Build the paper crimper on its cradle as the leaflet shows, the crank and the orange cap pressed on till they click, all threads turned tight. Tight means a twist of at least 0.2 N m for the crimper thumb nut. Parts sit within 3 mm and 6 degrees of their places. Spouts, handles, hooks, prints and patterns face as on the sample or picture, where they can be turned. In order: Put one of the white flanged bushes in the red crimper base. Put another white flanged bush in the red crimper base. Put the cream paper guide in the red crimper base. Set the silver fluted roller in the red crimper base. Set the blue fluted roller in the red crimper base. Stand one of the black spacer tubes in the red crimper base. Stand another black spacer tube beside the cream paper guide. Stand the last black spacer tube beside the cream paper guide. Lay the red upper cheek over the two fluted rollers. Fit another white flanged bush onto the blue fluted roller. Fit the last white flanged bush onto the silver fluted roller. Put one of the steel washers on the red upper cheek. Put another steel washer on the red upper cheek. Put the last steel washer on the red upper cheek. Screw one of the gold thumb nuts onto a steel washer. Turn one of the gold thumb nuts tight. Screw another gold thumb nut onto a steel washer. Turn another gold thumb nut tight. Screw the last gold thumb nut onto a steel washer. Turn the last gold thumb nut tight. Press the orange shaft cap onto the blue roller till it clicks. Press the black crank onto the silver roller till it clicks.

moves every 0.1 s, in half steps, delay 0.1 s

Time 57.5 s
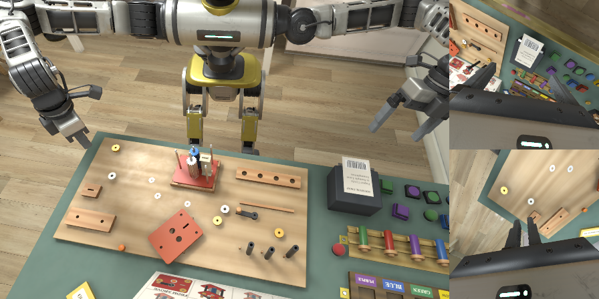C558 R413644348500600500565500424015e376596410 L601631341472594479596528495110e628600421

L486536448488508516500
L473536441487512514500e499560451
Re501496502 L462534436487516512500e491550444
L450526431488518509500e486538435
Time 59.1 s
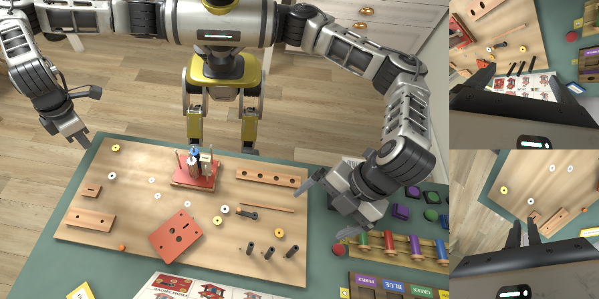C558 R413644348500600500565500424015e376595410 L550643299466594494566519427110e601607366

L475482492503522474500e441450473
R500498500 L482478495501518475500e447452481
L488474495500514477500e450454485
L492472494500510479500e454458492
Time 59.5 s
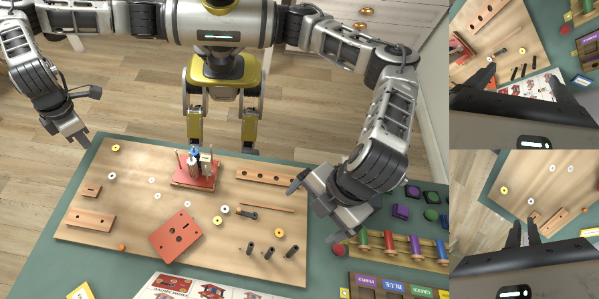C558 R413644348500600500565500424015e376595410 L545638297486599501556508417110e586594360

L496472495499508482500e461466494
L499476496498508484500e470472498
L499480496499506488500e475478499
L499484498500504492500e481484499
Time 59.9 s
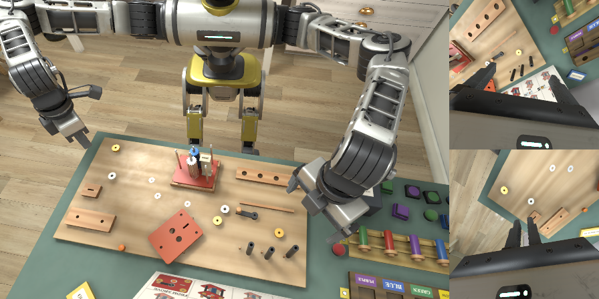C558 R413644348500600500565500424015e376596410 L544633296497600500552502414110e580589359

L499492498e490490501
L500498500499500498500e498496501
L500500500
hold
